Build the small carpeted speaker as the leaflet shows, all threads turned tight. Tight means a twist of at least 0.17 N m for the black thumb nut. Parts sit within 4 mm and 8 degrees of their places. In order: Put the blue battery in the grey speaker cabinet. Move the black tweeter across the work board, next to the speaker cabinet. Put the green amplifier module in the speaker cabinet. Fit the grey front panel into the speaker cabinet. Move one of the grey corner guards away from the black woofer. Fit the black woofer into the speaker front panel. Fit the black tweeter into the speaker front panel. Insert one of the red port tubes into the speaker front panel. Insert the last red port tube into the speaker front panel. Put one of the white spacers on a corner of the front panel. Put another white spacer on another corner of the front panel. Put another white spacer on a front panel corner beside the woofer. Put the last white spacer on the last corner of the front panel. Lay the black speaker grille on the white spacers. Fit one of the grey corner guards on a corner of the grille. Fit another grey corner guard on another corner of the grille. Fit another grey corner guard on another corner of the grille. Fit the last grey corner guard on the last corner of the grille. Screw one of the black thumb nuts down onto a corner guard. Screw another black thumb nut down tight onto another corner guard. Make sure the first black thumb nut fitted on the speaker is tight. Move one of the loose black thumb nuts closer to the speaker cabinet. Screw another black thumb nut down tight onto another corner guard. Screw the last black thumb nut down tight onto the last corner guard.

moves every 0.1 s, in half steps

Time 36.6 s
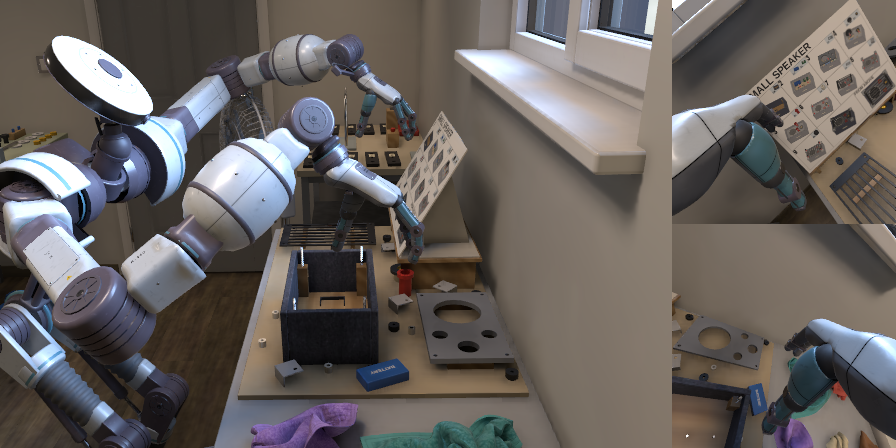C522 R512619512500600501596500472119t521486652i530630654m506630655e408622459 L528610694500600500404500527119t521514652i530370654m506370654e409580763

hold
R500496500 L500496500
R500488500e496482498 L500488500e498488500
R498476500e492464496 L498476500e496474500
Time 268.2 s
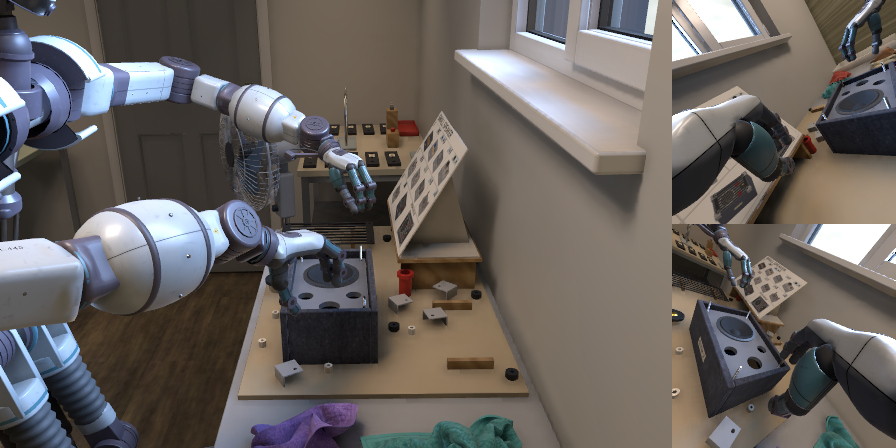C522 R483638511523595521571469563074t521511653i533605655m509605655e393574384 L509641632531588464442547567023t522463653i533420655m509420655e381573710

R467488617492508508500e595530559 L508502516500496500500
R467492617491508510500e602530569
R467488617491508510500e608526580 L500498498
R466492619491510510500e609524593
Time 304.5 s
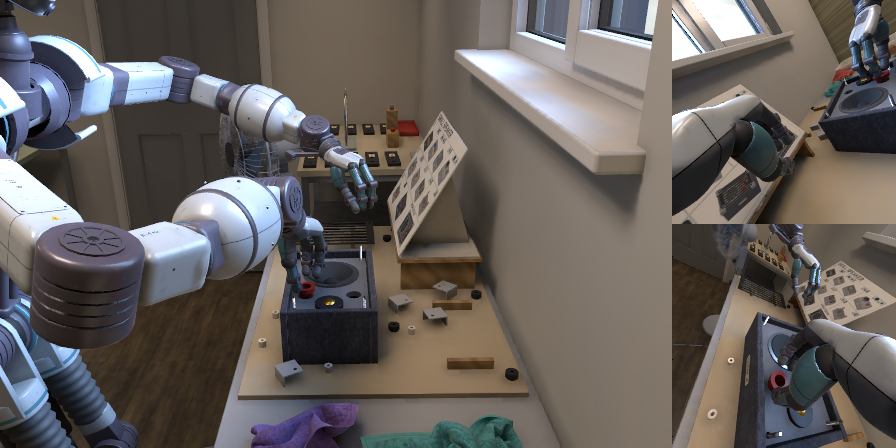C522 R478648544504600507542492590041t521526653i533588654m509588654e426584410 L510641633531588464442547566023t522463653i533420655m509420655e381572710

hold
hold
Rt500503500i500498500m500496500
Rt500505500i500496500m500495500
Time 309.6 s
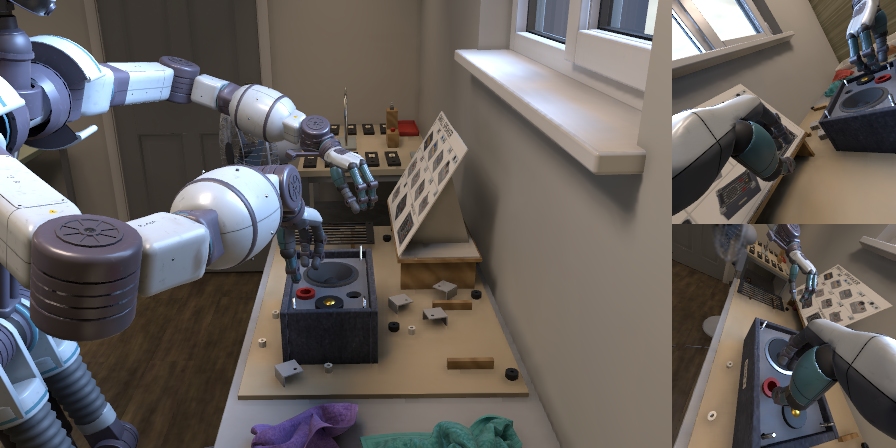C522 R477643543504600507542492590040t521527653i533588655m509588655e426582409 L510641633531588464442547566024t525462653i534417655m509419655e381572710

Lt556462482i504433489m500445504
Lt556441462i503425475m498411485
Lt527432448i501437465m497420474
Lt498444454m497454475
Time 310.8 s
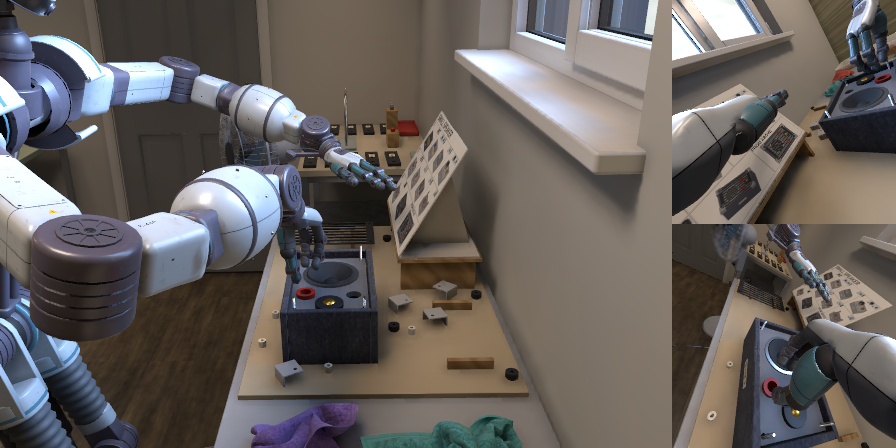C522 R477643543504600507542492590040t521527653i533588655m509588655e426582409 L510641633531588464442547566027t573372592i536327626m506323638e381572710

Li500501500m500507506
Li500498497m500507505
Li500497497m500508505
Li500497497m500507504
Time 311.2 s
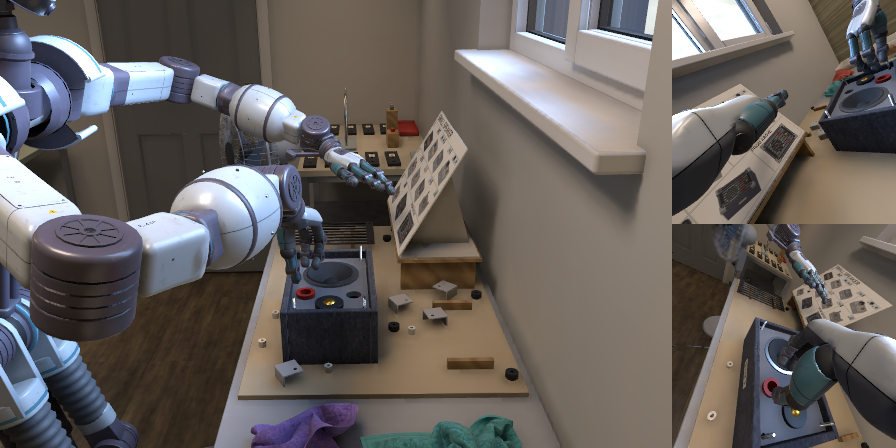C522 R477643543504600507542492590040t521527653i533588655m509588655e426582409 L510641633531588464442547566021t573372592i536328627m506333644e381572710

Lm500506503
Li500498497m500505502
Lm500504502
Li501498497m500504502
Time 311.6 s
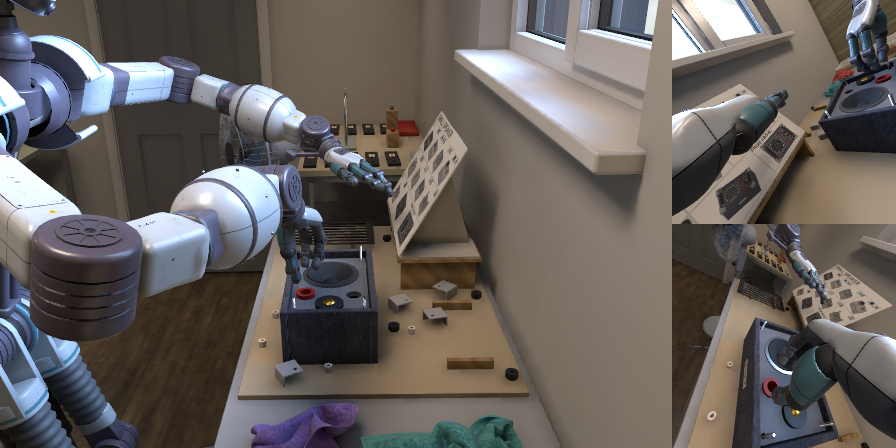C522 R477643543504600507542492590040t521527653i533588655m509588655e426582409 L510641633531588464442547566018t573372592i536329627m506339647e381572710

L486510497499492498500i501498498m500503501
L463524493497476497500
L451530492497466495500i500498498m500502501
L456524493495470495500i500498498m500503501
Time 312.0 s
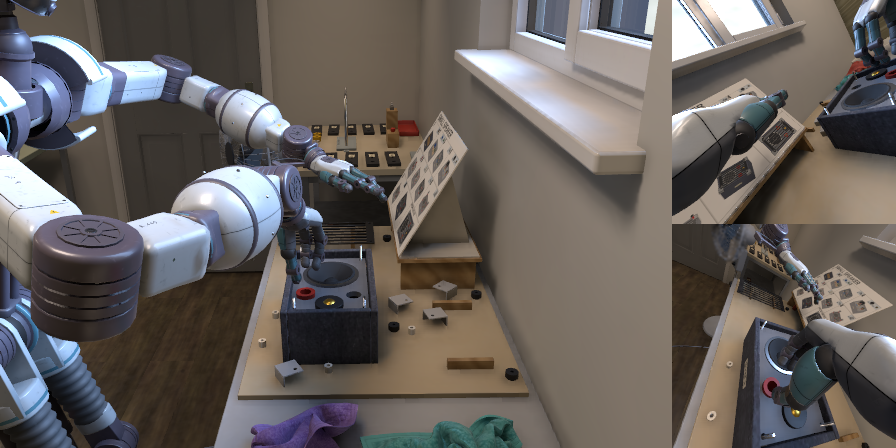C522 R477643544504600507542492590040t521527653i533588655m509588655e426582409 L503645632539587469432550554017t573372592i537327625m506342649e374572712

L468518494497474495500
L474522498497476497500
L476518496497476495500
L475526500497472495500
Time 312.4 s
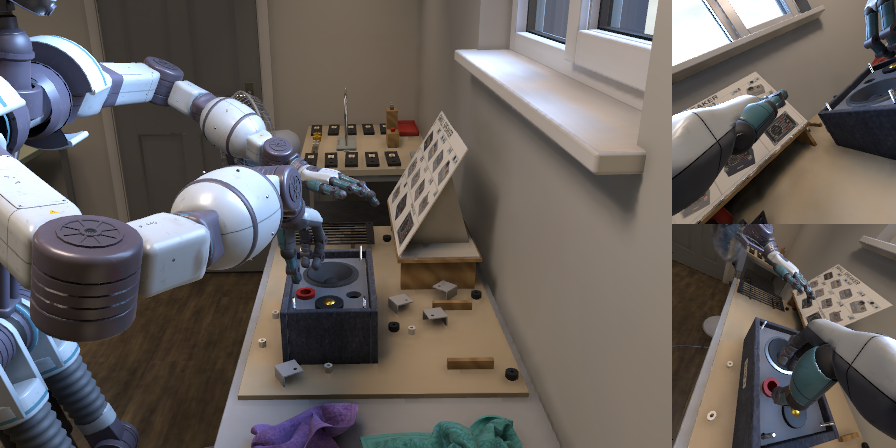C522 R478643543503600507542492590040t521527653i533588655m509588655e426582409 L498650632546585474425553540017t573372592i537325623m506344649e367574714

L483540504496458493500
L494566509494442490500
L510592511497436489500
L521606514499438489500
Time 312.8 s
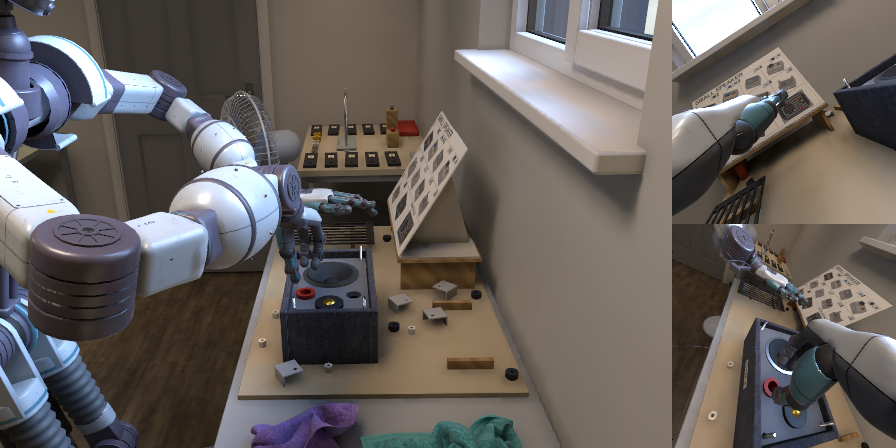C522 R477643543504600507542492590040t521527653i533588655m509588655e426582409 L498665635558581493419559506017t573372592i537325623m506344649e369584712

L522612510500444490500e564602456
L516604502502452490500e562600449
L507582496504464493500
L501556496503474495500
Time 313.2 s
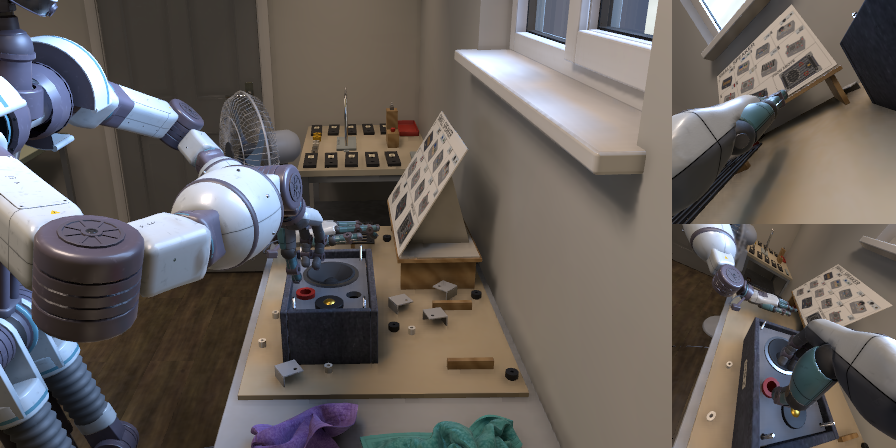C522 R478643543504600507542492590040t521527653i533588655m509588655e426582409 L500684637562577512425563481017t573372592i537325623m506344649e379603703

L499532498503484497500
L500514498
L502504499
hold
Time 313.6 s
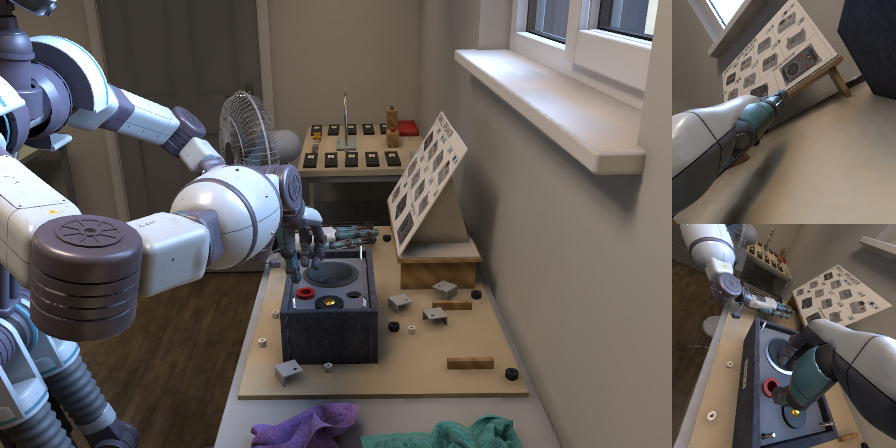C522 R477643543504600507542492590040t521527653i533588655m509588655e426582409 L500687637562577516426564478017t573372592i537325623m506344649e381608700

hold
hold
L522514503500498502500
L544530507499496504500
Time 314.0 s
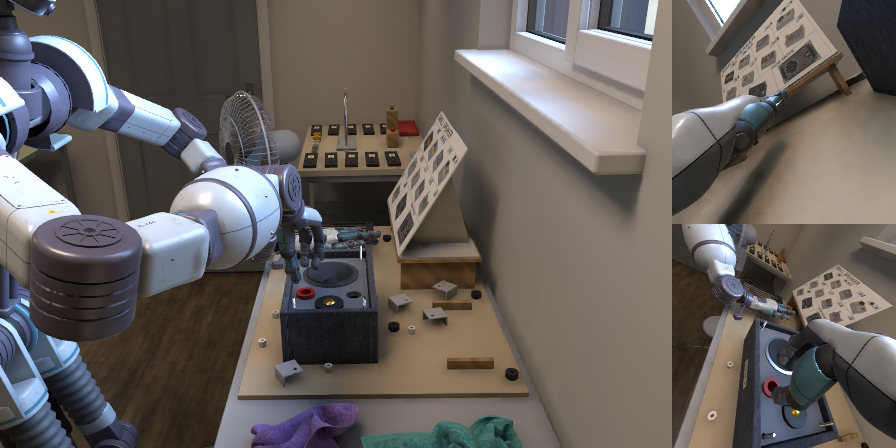C522 R477643543504600507542492590040t521527653i533588655m509588655e426582409 L503689637562577516426564477017t573372592i537325623m506344649e382609699

L555534510499494506500e535520474
L555530512499492504500e535518474
L557520512499492504500e535516476
L553516511501490504500e533518475
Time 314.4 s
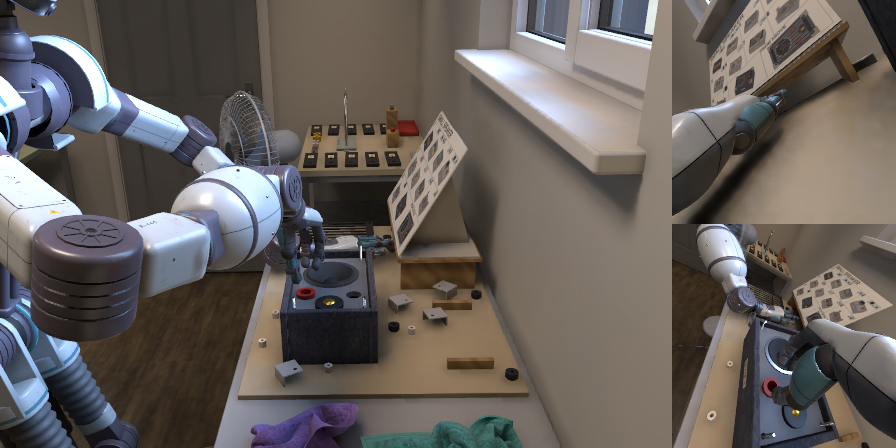C522 R477643543503600507542492590040t521527653i533588655m509588655e426582409 L515695640558579519425561473017t573372592i537325623m506344649e390613694

L554506514503488505500e535514474
L554504514505486505500e538512470
L554502515505484505500
L551502519503482505500
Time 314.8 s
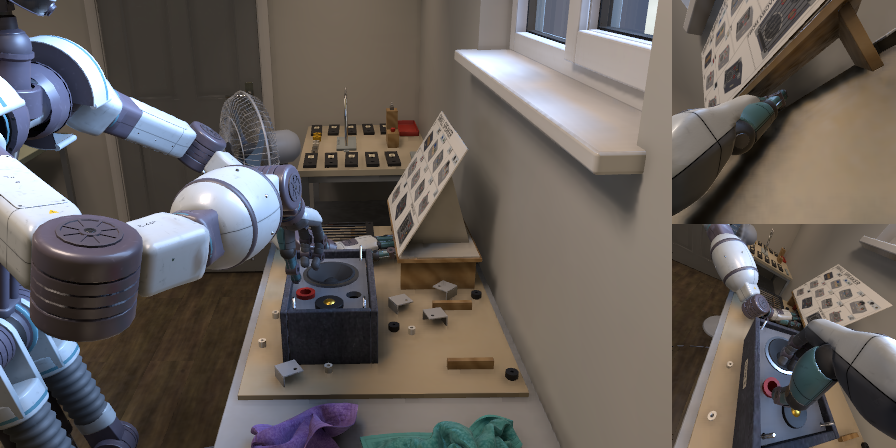C522 R477643543504600507542492590040t521527653i533588655m509588655e426582409 L526696644552581527426559466017t573372592i537325623m506344649e398616687

L549498520502482500500
L538500520502482500500
L519500513500488500500
L507498504
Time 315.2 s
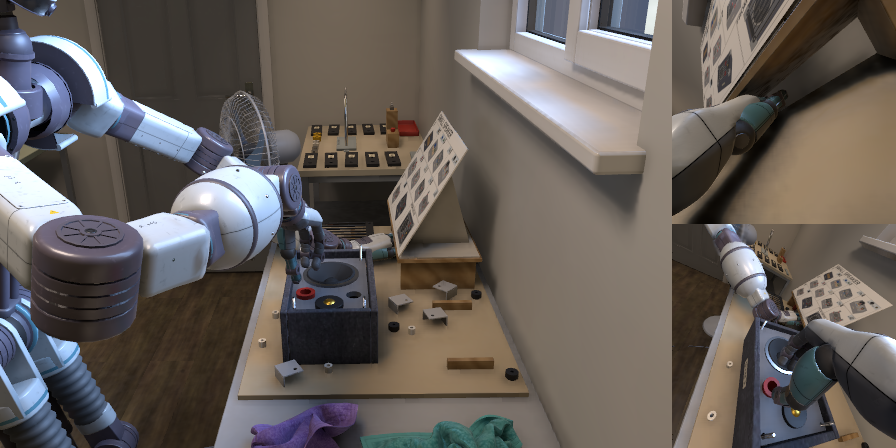C522 R477643543504600507542492590040t521527653i533588655m509588655e426582409 L533696647549581532430558459017t573372592i537325623m506344649e403619682

L500500502
hold
L501500502500498498500
L517498516500488498500
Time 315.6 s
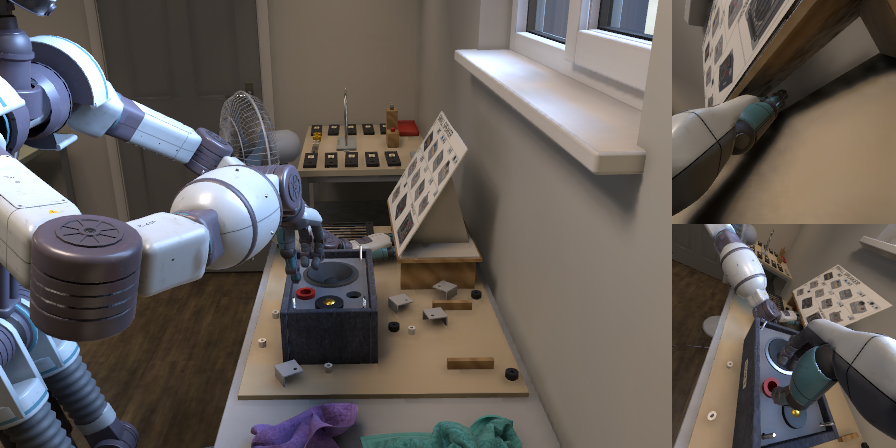C522 R477643543504600507542492590040t521527653i533588655m509588655e426582409 L533696648549581533431559458017t573372592i537325623m506344649e403620682

L532498531499478498500e528508472
L542496531497474497500e536510464
L544498530497474495500e537514458
L538502528499474498500e535516457
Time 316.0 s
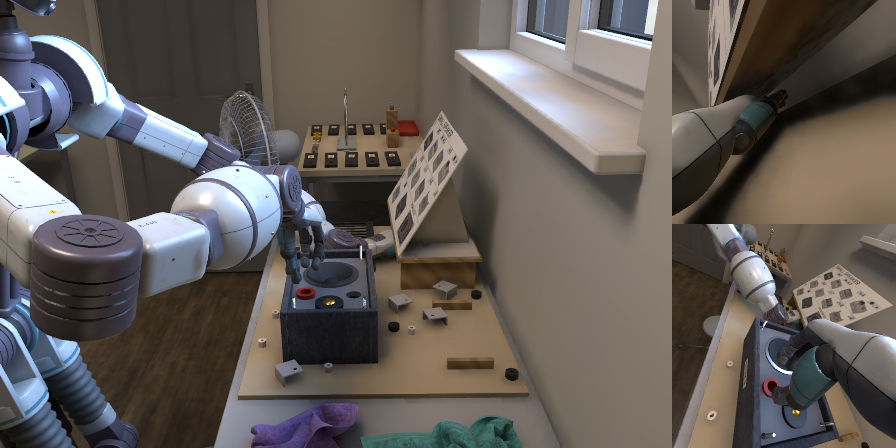C522 R477643543503600507542492590040t521527653i533588655m509588655e426582409 L541695655544581539441559444017t573372592i537325623m506344649e409622675

L534500529499474498500e533514457
L528498530500476498500e531510460
L523498531500478498500e530508464
L519500532502480500500
